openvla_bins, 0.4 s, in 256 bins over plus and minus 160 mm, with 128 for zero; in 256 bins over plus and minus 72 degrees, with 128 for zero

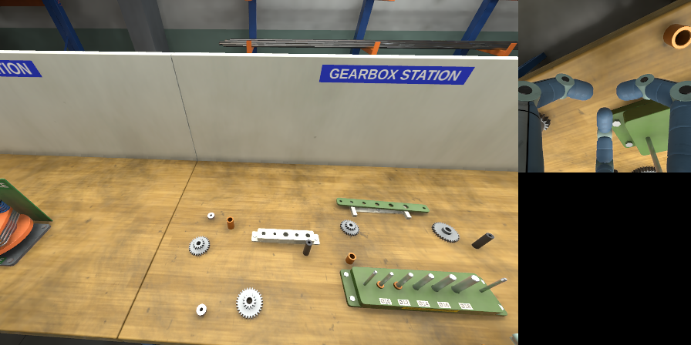R 626 393 469, -1 75 66, -53 -56 63, 28, tips 0 -22 133, 19 11 132, -19 11 132. Base. Camera 646, 0 -75 -66

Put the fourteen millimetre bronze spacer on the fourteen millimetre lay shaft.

100 131 125 128 115 116 56 128 127 128 129 128 128 127 128 128 128 128 128
